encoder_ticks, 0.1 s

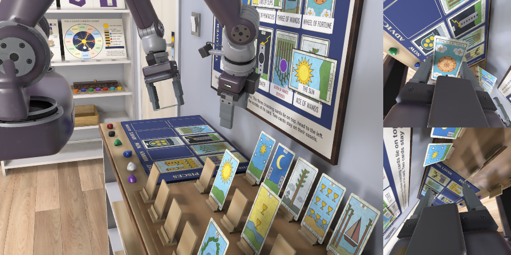R joints 0 24 25 91 37 37 19, 505 -112 206, 15 36 -92, -73 -59 -35, 73. L joints 12 19 36 99 45 28 0, 437 193 145, 15 -31 -94, 77 -56 30, 70. Torso joints 750. Base. Camera 109 -901 481, 33 88 -34, 94 -34 2
2054,2325,2327,3081,2467,2469,2268,73,2185,2269,2456,3178,2561,2366,2044,70,750,0,0,2048

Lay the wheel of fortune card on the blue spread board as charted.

2050,2343,2320,3050,2343,2424,2185,73,2226,2307,2446,3153,2380,2325,1947,69,750,0,0,2048
